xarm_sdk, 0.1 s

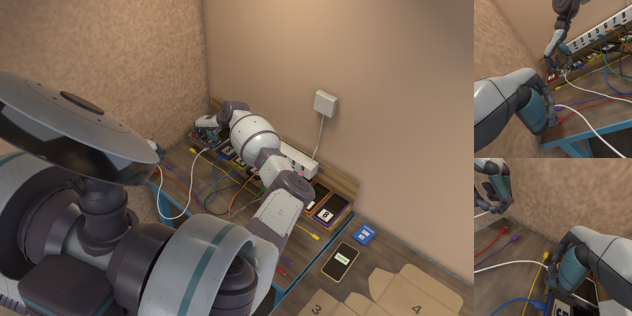R 755 232 71, -5 8 -100, 30 95 6, 3, tips 27 41 134, 27 73 136, 9 56 80. L 572 344 81, 29 -10 -95, -94 17 -31, 0, tips 24 -47 133, 28 -66 135, 9 -54 89. Base. Camera -217 -361 1177, 62 29 -72, 41 -91 -1
right.set_servo_cartesian([754.7, 232.5, 71.1, 176.6, -4.1, 163.0])
right.set_gripper_position(20)
right.move_thumb(27.4, 41.2, 134.0)
right.move_index(27.1, 72.9, 135.9)
right.move_middle(8.7, 55.9, 79.5)
left.set_servo_cartesian([572.2, 343.6, 81.2, -162.1, -2.8, -101.0])
left.set_gripper_position(0)
left.move_thumb(24.3, -46.6, 132.5)
left.move_index(27.7, -65.8, 135.0)
left.move_middle(8.6, -54.3, 88.5)
base.move(0.0, 0.0, 0.0)

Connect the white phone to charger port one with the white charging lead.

right.set_servo_cartesian([739.4, 214.8, 88.2, 172.8, 3.9, 163.0])
right.set_gripper_position(41)
right.move_thumb(25.6, 39.6, 134.0)
right.move_index(26.3, 76.6, 135.9)
right.move_middle(8.7, 53.9, 88.6)
left.set_servo_cartesian([571.6, 342.5, 81.2, -162.4, -2.4, -101.0])
left.set_gripper_position(1)
left.move_thumb(24.9, -49.4, 131.2)
left.move_index(28.6, -63.2, 133.3)
left.move_middle(8.6, -54.2, 89.0)
base.move(-0.1, -0.1, 0.0)
